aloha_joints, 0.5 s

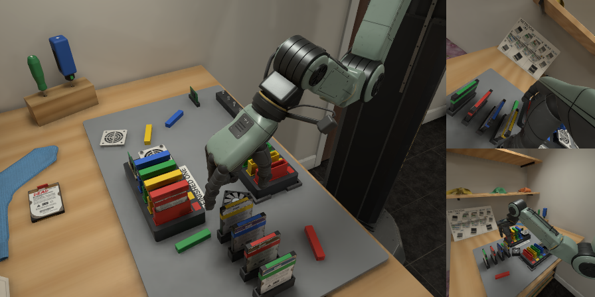R joints 1 20 105 -13 -89 18, 675 -38 144, -1 -1 -100, 92 -39 0, 66, tips 20 -2 149, 19 114 150, 8 53 90, -13 49 80. Torso joints 721. Base. Camera 1049 238 649, -58 -48 -65, -64 77 0
[0.015, 0.341, 1.825, -0.232, -1.562, 0.310, 0.57, 0.020, -0.002, 0.149, 0.019, 0.114, 0.150, 0.008, 0.053, 0.090, -0.013, 0.049, 0.080, 0.721, 0.000, 0.000, 0.000]

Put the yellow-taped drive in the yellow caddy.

[0.016, 0.329, 1.817, -0.231, -1.539, 0.314, 0.53, 0.020, 0.003, 0.149, 0.019, 0.110, 0.150, 0.008, 0.053, 0.090, -0.013, 0.048, 0.079, 0.721, 0.000, 0.000, 0.000]
